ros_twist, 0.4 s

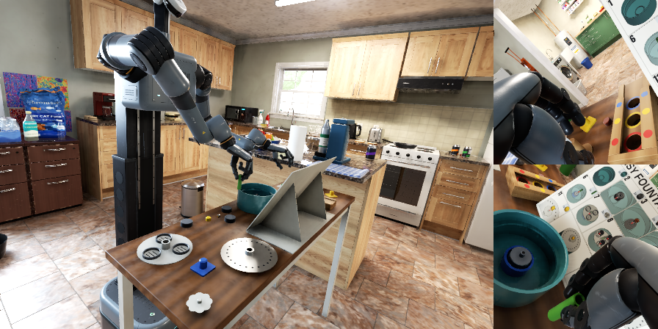R 446 73 167, 0 -1 -100, 79 62 -1, 6, tips 17 34 123, 24 58 125, 6 55 125, -13 42 57. L 474 458 156, 37 21 -90, -85 -32 -42, 29, tips 17 -24 124, 26 -70 125, 6 -69 124, -13 -40 66. Camera 955 -721 451, -51 83 -24, 84 54 9

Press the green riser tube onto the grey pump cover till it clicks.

right_twist: {linear: {x: 0.027, y: 0.228, z: -0.049}, angular: {x: 0.03, y: -0.03, z: 0.30}}
right_gripper: {position: 0.000}
right_thumb: {thumb_x: 0.000, thumb_y: 0.000, thumb_z: 0.000}
right_index: {index_x: 0.000, index_y: 0.000, index_z: 0.000}
right_middle: {middle_x: 0.000, middle_y: 0.000, middle_z: 0.000}
right_ring: {ring_x: 0.000, ring_y: 0.000, ring_z: 0.000}
left_twist: {linear: {x: 0.000, y: 0.000, z: 0.000}, angular: {x: 0.00, y: 0.00, z: 0.00}}
left_gripper: {position: 0.030}
left_thumb: {thumb_x: 0.000, thumb_y: 0.000, thumb_z: 0.000}
left_index: {index_x: 0.000, index_y: 0.000, index_z: 0.000}
left_middle: {middle_x: 0.000, middle_y: 0.000, middle_z: 0.000}
left_ring: {ring_x: 0.000, ring_y: 0.000, ring_z: 0.000}
